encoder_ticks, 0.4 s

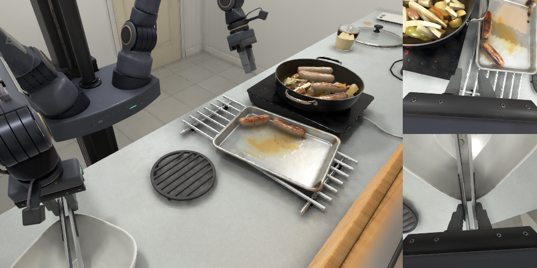R joints 10 43 1 58 -18 86 17, 560 -333 106, -15 7 -99, -38 -92 0, 22. L joints 0 8 -15 105 -8 33 -1, 503 339 163, 52 -4 -85, 20 -97 17, 30. Torso joints 531. Camera 987 -370 585, -54 54 -65, 70 71 1
2161,2541,2060,2702,1843,3023,2246,22,2048,2144,1873,3242,1958,2418,2041,30,531

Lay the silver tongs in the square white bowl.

2160,2538,2060,2707,1842,3019,2248,55,2048,2144,1873,3242,1957,2418,2041,30,531
